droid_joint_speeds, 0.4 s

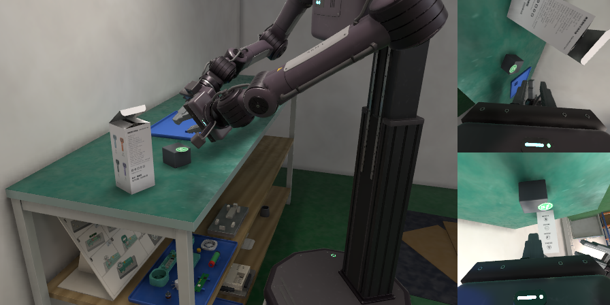R joints 15 37 -49 106 -7 -35 44, 540 -43 129, 71 43 -56, -51 86 1, 0. L joints 63 60 -102 98 2 17 -2, 528 97 160, 41 -82 -39, 57 -11 82, 26. Torso joints 819. Base. Camera 635 1063 473, -20 -91 -38, -98 21 0

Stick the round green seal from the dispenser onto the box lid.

[0.00, -0.15, -0.11, -0.35, 0.17, 0.23, -0.16, 1.00, 0.01, -0.12, -0.24, 0.14, 0.26, -0.37, -0.72, 0.76, -0.001, 0.000, 0.000, 0.000]
